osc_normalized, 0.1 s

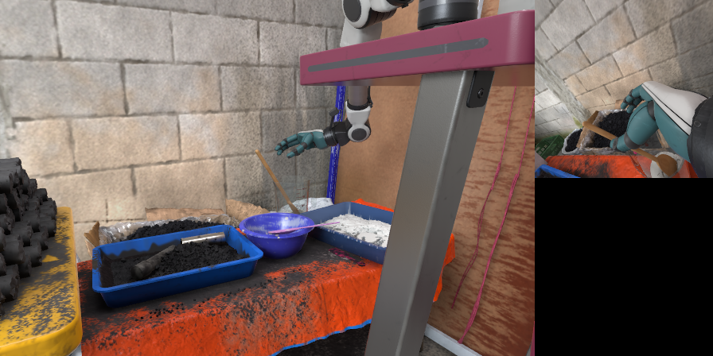R 1008 -160 237, 16 87 -47, 99 -14 8, 63, tips 15 8 125, 24 85 125, 6 86 125, -10 40 66. Camera 46 496 392, 84 -51 -20, -53 -85 -3

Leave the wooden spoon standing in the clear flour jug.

[-0.008, -0.043, 0.121, 0.000, 0.000, 0.000, -0.30, 0.000, 0.000, 0.000, 0.000, 0.000, 0.000, 0.000, 0.000, 0.000, 0.000, 0.000, 0.000]
